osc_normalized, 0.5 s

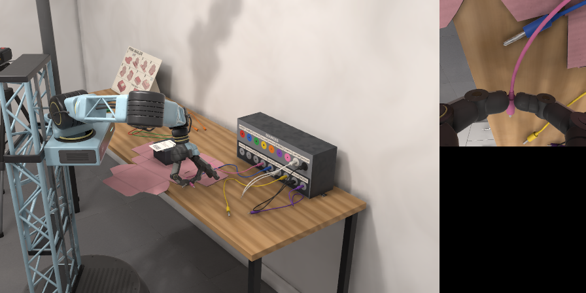R 511 2 48, 18 -22 -96, 87 49 5, 5, tips 0 -17 157, 30 108 169, 0 12 160, -30 108 169. Base. Camera 611 -1929 1112, 1 91 -42, 100 -1 0

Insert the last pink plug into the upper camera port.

[0.055, -0.056, 0.168, 0.000, 0.001, 0.263, 1.00, 0.000, 0.000, 0.000, 0.000, 0.000, 0.000, 0.000, 0.000, 0.000, 0.000, 0.000, 0.000, 0.000, 0.000, 0.000]
